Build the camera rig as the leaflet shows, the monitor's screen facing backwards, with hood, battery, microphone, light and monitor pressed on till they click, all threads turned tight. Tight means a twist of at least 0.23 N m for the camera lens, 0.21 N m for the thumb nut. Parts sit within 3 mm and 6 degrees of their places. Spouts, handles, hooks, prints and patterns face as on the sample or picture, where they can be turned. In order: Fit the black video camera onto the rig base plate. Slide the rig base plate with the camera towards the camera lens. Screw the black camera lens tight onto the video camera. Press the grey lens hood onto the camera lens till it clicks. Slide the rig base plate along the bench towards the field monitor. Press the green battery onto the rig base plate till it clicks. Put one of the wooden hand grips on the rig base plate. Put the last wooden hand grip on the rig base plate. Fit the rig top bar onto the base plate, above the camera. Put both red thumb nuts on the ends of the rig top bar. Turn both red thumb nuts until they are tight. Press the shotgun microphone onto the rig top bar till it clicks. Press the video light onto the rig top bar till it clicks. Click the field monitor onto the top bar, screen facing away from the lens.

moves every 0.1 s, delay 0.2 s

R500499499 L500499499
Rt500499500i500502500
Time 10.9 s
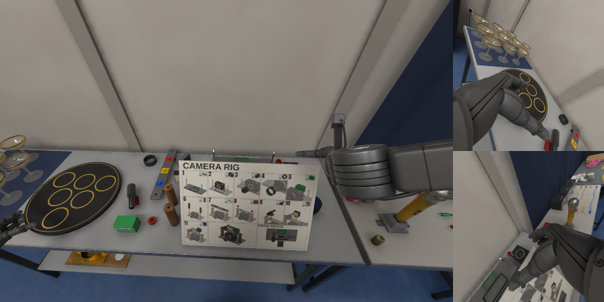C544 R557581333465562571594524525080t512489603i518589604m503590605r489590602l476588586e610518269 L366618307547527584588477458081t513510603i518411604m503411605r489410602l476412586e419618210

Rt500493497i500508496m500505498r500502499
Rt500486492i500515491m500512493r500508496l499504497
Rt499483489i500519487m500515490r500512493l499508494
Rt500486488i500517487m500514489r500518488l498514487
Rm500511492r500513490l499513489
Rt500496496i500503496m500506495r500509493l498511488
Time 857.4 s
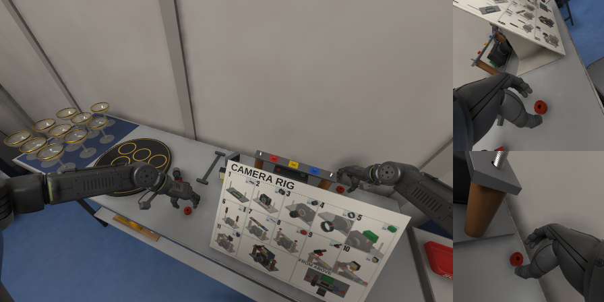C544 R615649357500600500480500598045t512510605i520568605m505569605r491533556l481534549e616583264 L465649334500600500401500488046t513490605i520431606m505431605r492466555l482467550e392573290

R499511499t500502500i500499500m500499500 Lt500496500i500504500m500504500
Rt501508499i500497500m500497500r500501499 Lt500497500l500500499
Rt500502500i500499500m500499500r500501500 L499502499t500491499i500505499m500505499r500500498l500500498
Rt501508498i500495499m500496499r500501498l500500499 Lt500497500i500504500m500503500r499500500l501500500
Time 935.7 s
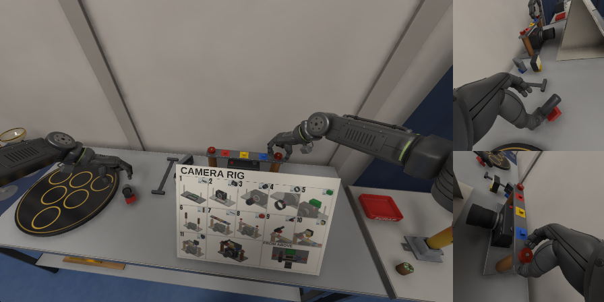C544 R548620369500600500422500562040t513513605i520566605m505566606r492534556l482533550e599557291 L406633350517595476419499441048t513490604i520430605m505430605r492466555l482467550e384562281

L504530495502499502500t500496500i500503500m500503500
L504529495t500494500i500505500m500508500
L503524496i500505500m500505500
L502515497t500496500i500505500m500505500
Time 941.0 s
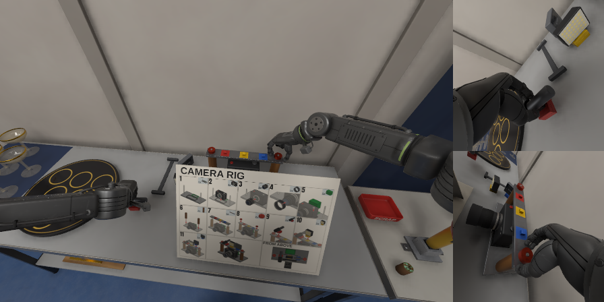C544 R548621369500600500422500562040t513513605i520566605m505566606r492534556l482533550e599557292 L419641336472596506515510402018t513480604i520453605m505445604r492464547l482465543e380563274

hold
hold
hold
hold
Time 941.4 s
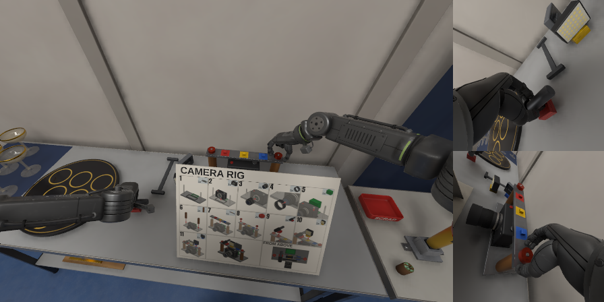C544 R548620369500600500422500562040t513513605i520566605m505566606r492534556l482533550e599557292 L420642335471595505517511402018t513480604i520453605m505445604r492464547l482465543e381562276

hold
hold
L500499500
hold
hold
L500499499
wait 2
L500503499499501501500e505498507
L500507500499502502500
L501509500499502503500
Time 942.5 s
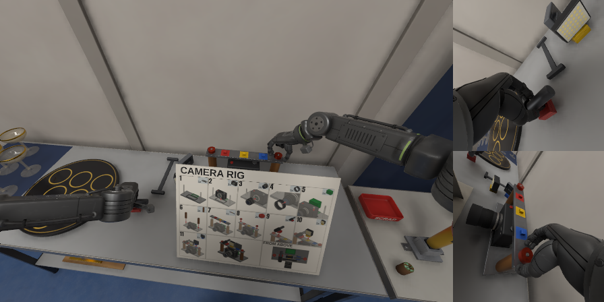C544 R548620369500600500422500562040t513513605i520566605m505566606r492534556l482533550e599557292 L419642335471595505517511402018t513480604i520453605m505445604r492464547l482465543e381562276

L501510500
L501509499
L500508499t501483495i498510496m500508497
L500505499500501500500t500494499i499503499m500503499
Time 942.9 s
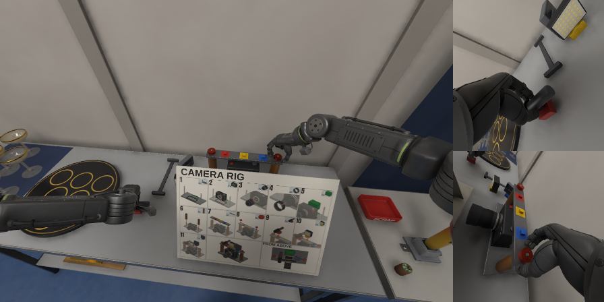C544 R548622369500600500422500562040t513513605i520566605m505566606r492534556l482533550e598558292 L419647336468595505515510402018t513480604i520453605m505445604r492464547l482465543e382564278

Lt500501500i500499500m500499500
L501500499t500501500
Lt500501500i500498500m500498500
Lt500502500i500498500m500498500
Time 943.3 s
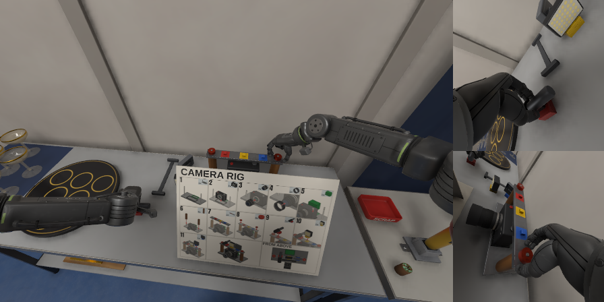C544 R548622369500600500422500562040t513513605i520566605m505566606r492534556l482533550e598558292 L419648336468595505514510401021t512482604i519452606m505444605r492464547l482465543e383565279

Lt501505500i500493500m500494500r500501501l500500501
Lt500509500i500483500m500489501r500501504l501502502
Lt500512500i500479500m500485501r500501503l500501504
Lt500507500m500490500r500501505l500501503
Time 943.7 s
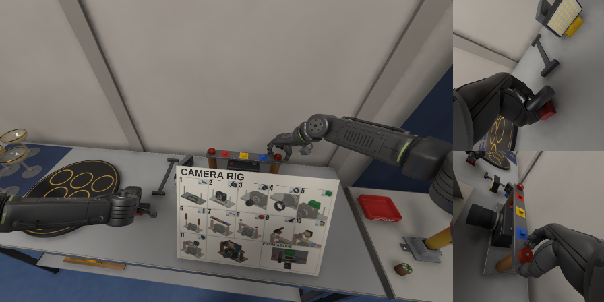C544 R548622369500600500422500562040t513513605i520566605m505566606r492534556l482533550e598558292 L419648336468595505514510401033t513486604i520444606m505437605r492465549l482466544e383565279

Lm500496500r500501504
Lr500501504l500500503
R500496499 L501495499m500501500r500500502
R500485499 L503484499
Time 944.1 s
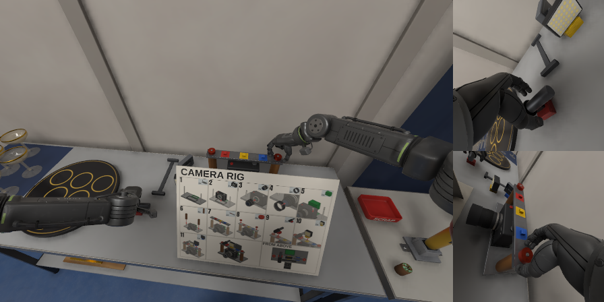C544 R548622369500600500422500562040t513513605i520566605m505566606r492534556l482533550e598558292 L419648336468595505514510401053t513494604i520429605m505428605r492466554l482467547e383565279

R496476500502500500500 L504472498500501500500t500498500r500500501l501500502
R482473504504501499500 L505467495499506500500t500491500i500503500m500503500r499500500l501500501
R465477508507501499500 L504470492498512500500t500498500i500502500m500502500r500500501
R449484512510502498500e473484517 L501480490498518499500
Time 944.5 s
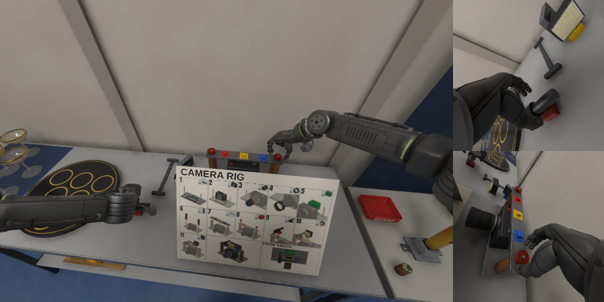C544 R547616370500600501422500563040t513513605i520566605m505566606r492534556l482533550e598555292 L420642335469595505512510401050t513491604i520429605m505429605r492466555l482467550e381563276

R440490515511502498500e464486521 L499489490497522498500
R439494515512502498500e460485521 L498495489497525498500
R444495514511502499500 L498498488496526498500
R456495510509501499500 L498498487497526498500
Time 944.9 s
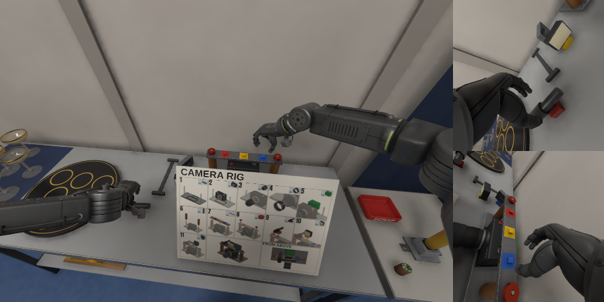C544 R530613375503599512423495564040t513513605i520566605m505566606r492534556l482533550e589551297 L421637333471595509491506401048t513491604i520430605m505430605r492466556l482467550e377560267

R468497506507501500500 L498499487497526498500
R481497503 L498499487497526498500
R490498501 L498500486496526499500
L498500486496526499500
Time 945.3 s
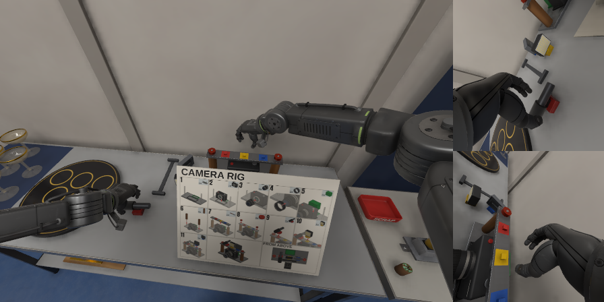C544 R517612378504598520424490564040t513513605i520566605m505566606r492534556l482533550e581548301 L420637329477596513459502409048t513491604i520430605m505430605r492466556l482467550e374558257

L498501485496526499500
L497502485496526498500
R501500499 L497503485496526498500
L497504485496526499500
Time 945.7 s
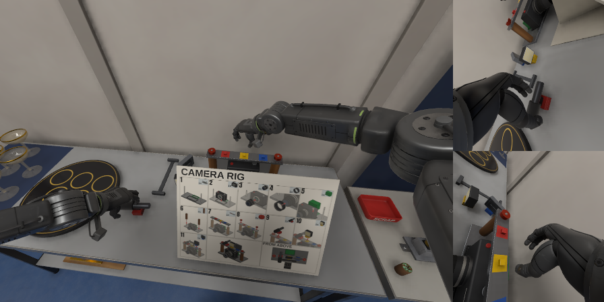C544 R517611379504598520424489564040t513513605i520566605m505566606r492534556l482533550e580548302 L419638325481597514438499421048t513491604i520430605m505430605r492466556l482467550e373557250

L497504484496526499500
L497504484497525499500
L498504485497523499500
L499503487498519499500
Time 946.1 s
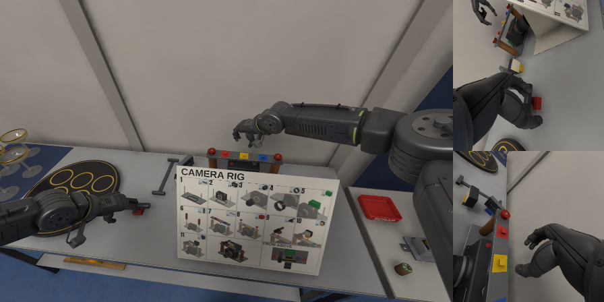C544 R517612379504598520424489564040t513513605i520566605m505566606r492534556l482533550e580548302 L418640320486598514419496442048t513491604i520430605m505430605r492466556l482467550e373556247

L500503490498514499500
L500501493499509499500
L500500496499505500500
hold
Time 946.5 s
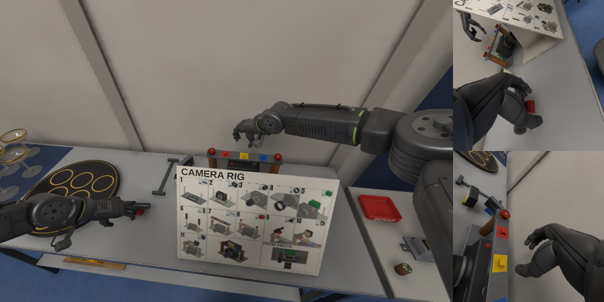C544 R517612379504598520424489564040t513513605i520566605m505566606r492534556l482533550e580548302 L418641317490598514410496457048t513491604i520430605m505430605r492466556l482467550e373556247

hold
hold
hold
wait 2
R501499498
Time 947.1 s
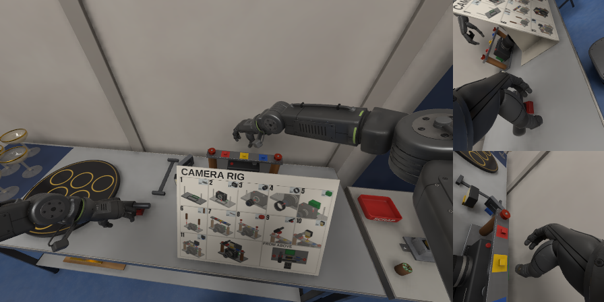C544 R517612379504598520424489564040t513513605i520566605m505566606r492534556l482533550e580548302 L417641316490599513409496459048t513491604i520430605m505430605r492466556l482467550e373556247

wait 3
R501494499e498494501 L501495499e500498500
R501487499e498487501 L501487499e500491500
R501478498e499479500 L501478499e500482500
R501470498e500474500 L501470498e500475499
R501465498e500470500 L501465498e500471498
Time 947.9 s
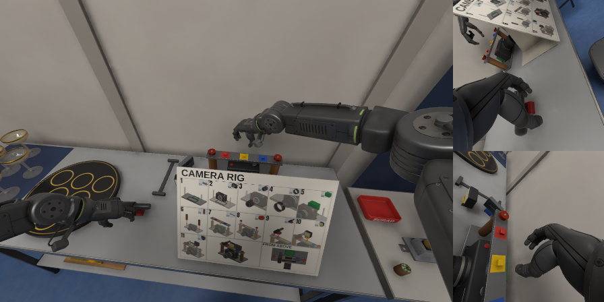C544 R517611379504598520424489564040t513513605i520566605m505566606r492534556l482533550e580547301 L417640316490599513409496459048t513491604i520430605m505430605r492466556l482467550e373557246

R501465498e500469500 L501464499e500470499
R501466498e499469500 L501466499e500469501
R501469499e499472500 L501469499e500471502
R501473499e499475501 L501473499e500473502
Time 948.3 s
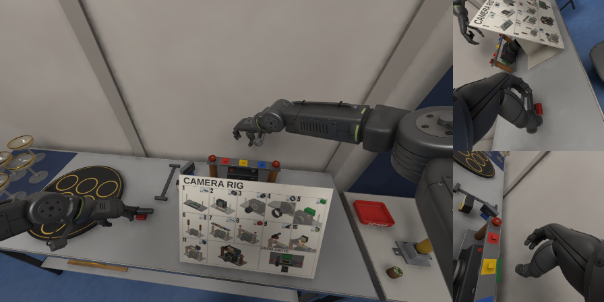C544 R517610379504598520424489564040t513513605i520566605m505566606r492534556l482533550e580548301 L417639316489599513409496459048t513491604i520430605m505430605r492466556l482467550e372558246

R501473499e499475501 L501473499e500473502
R501471498e499473501 L501471499e500472502
R501470498e499472501 L501470499e500471503
R501473498e498473501 L501473499e500471504
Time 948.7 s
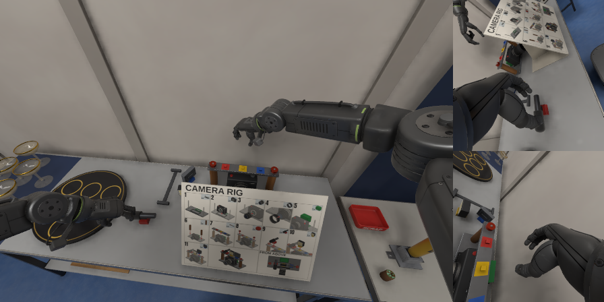C544 R517610379504598520424489564040t513513605i520566605m505566606r492534556l482533550e580547301 L418639316490599513409496459048t513491604i520430605m505430605r492466556l482467550e372557245

R501480498e498478501 L501480499e500475506
hold
hold
hold
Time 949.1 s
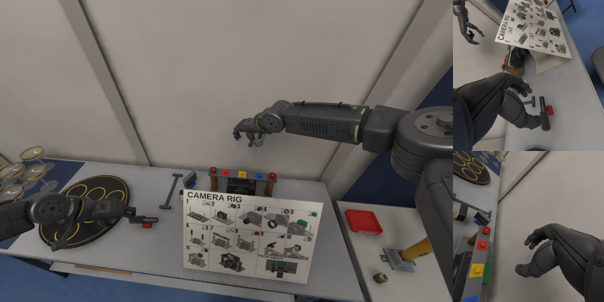C544 R517611379504598520424489564040t513513605i520566605m505566606r492534556l482533550e580547302 L418641316490599513409496459048t513491604i520430605m505430605r492466556l482467550e373557247

hold
hold
B500501499
B498504493
B495509483
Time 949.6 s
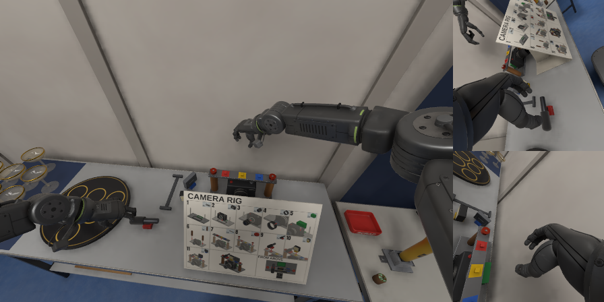C544 R517611379504598520424489564040t513513605i520566605m505566606r492534556l482533550e580547301 L418641316490599513409496459048t513491604i520430605m505430605r492466556l482467550e372557247

B493514472
B491520462
B488526452
B486530444
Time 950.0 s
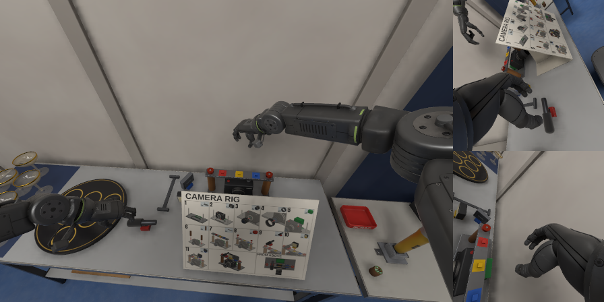C544 R517611378504598520424489564040t513513605i520566605m505566606r492534556l482533550e579547301 L417641316489599513409496459048t513491604i520430605m505430605r492466556l482467550e372557246

B485534437
B484537431
B483540425
B483542422
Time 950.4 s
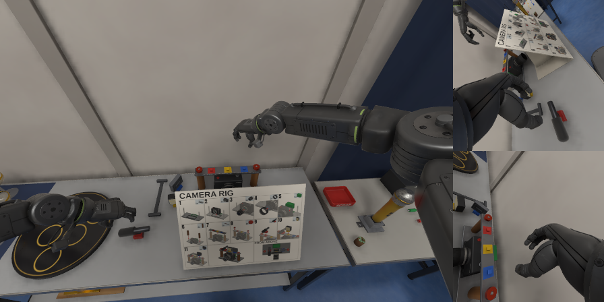C544 R517611379504598521424489564040t513513605i520566605m505566606r492534556l482533550e580547299 L417641316489599513409496459048t513491604i520430605m505430605r492466556l482467550e371557250

B483543420
B482543420
B482542422
B483540425
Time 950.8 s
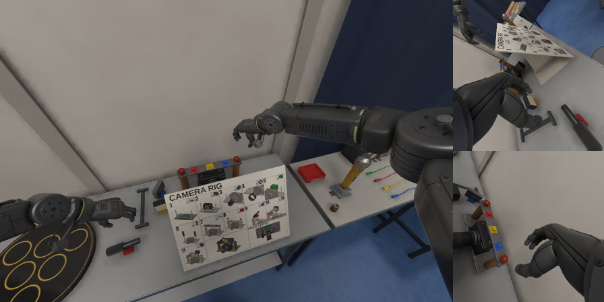C544 R517611379504598520424489564040t513513605i520566605m505566606r492534556l482533550e580547302 L417641316490599513409496459048t513491604i520430605m505430605r492466556l482467550e373557247

B484538428
B485535433
B486532441
B488527449
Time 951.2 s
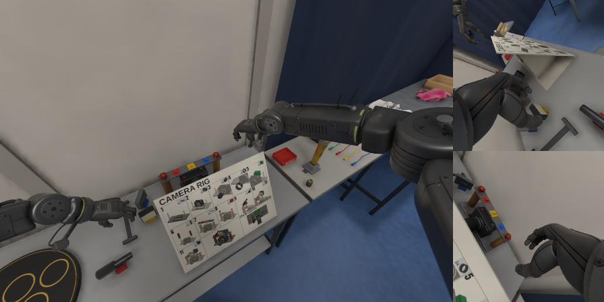C544 R517611379504598521424489564040t513513605i520566605m505566606r492534556l482533550e580548299 L418641317490599513409496459048t513491604i520430605m505430605r492466556l482467550e372557250

B490522458
B492517468
B494512478
B497506488
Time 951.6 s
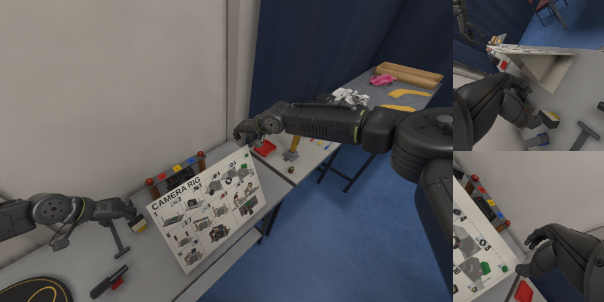C544 R517611379504598521424489564040t513513605i520566605m505566606r492534556l482533550e581548301 L418641317490599513409496459048t513491604i520430605m505430605r492466556l482467550e373557248

hold
hold
hold
hold
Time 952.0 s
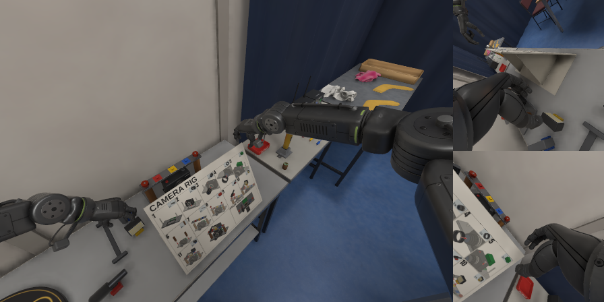C544 R517611379504598520424489564040t513513605i520566605m505566606r492534556l482533550e580547301 L418641316489599513409496459048t513491604i520430605m505430605r492466556l482467550e373557247

L500499498
hold
hold
hold
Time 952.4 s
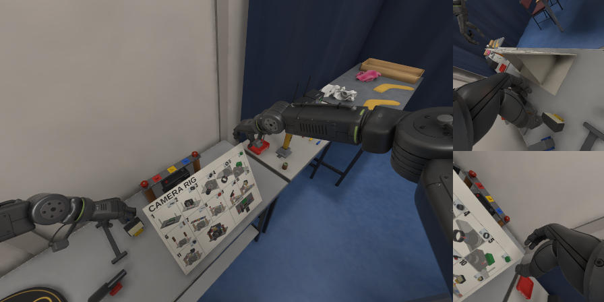C544 R517611379504598520424489564040t513513605i520566605m505566606r492534556l482533550e580547301 L417641316490599513409496459048t513491604i520430605m505430605r492466556l482467550e373557247

R500499499 L501499498
R489499501502500500500 L500502494500504500500
R476499503505501500500 L498505489499508500500
R460500506507501500500 L495508482498514500500
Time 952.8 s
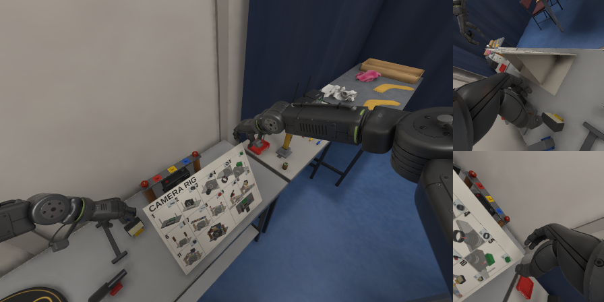C544 R516611379504598521424489564040t513513605i520566605m505566606r492534556l482533550e579547302 L417641316490599513409496460048t513491604i520430605m505430605r492466556l482467550e372557246

R448500508509501500500e459508511 L494511477497518500500
R442501510510501501500 L493513473496521500500
R443502510509501501500 L493513472496523499500
R453502508508501501500 L494513471496524499500
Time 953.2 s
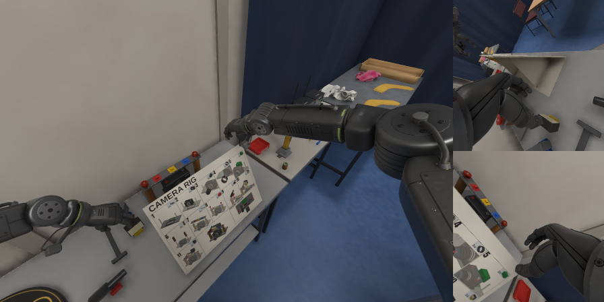C544 R502612382504596528425484564040t513513605i520566605m505566606r492534556l482533550e568549305 L416644310492599512403495476048t513491604i520430605m505430605r492466556l482467550e373557246

R465502505506501501500 L494514471496524499500
R478501503 L494514471496524500500
R488500501 L493514471496524500500
L493514470496524500500
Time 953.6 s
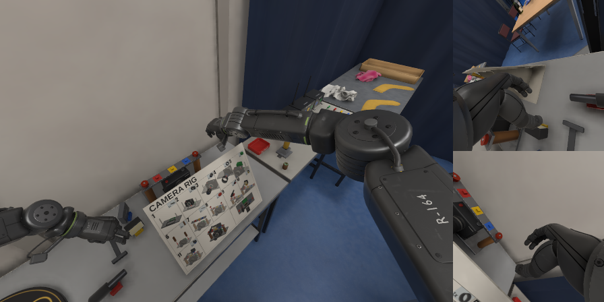C544 R490612385504594535426480564040t513513605i520566605m505566606r492534556l482533550e557552306 L414648302495599510400495499048t513491604i520430605m505430605r492466556l482467550e373557246

R499499499501500500500 L493514471496524500500
L494513472496524500500
L494512474496524500500
L494511476496523500500
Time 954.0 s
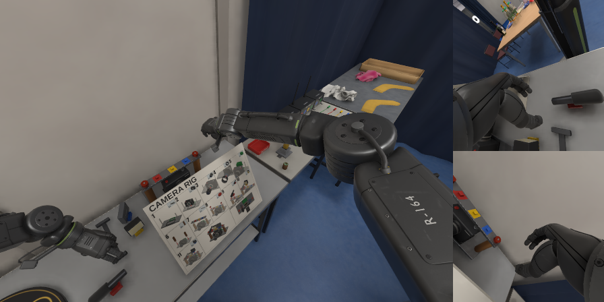C544 R487612385504593536426479564040t513513605i520566605m505566606r492534556l482533550e556553306 L411653293498600507403496525048t513491604i520430605m505430605r492466556l482467550e373558248

L495510478496523500500
L495511480496522500500
L496513482496521500500
L497516486497516500500
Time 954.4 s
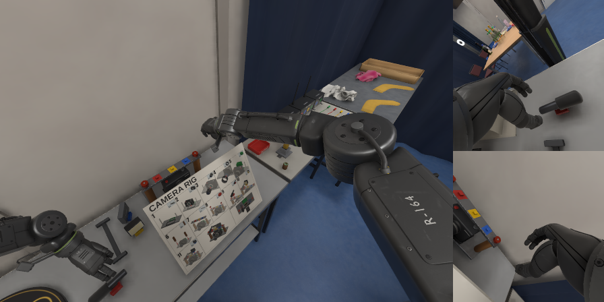C544 R487612385504593536426479563040t513513605i520566605m505566606r492534556l482533550e556553306 L410657285499600503413498549048t513491604i520430605m505430605r492466556l482467550e373559252

L499517491498510500500
L500514494499506500500
hold
L501504498
